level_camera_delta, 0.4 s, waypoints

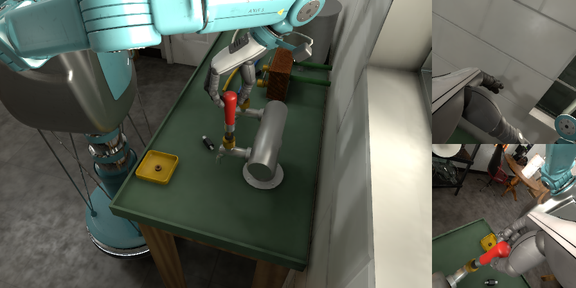R 23 389 481, 0 100 0, -100 0 -1, 22, tips 15 29 124, 24 66 125, 6 66 125. L 61 153 740, 33 35 -88, -94 1 -35, 96, tips 15 12 123, 21 -106 124, 4 -106 125. Base. Camera 704, -1 74 68, 100 2 0

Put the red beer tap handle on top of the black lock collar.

R500509500500500500484t501510497i499494498m500496498
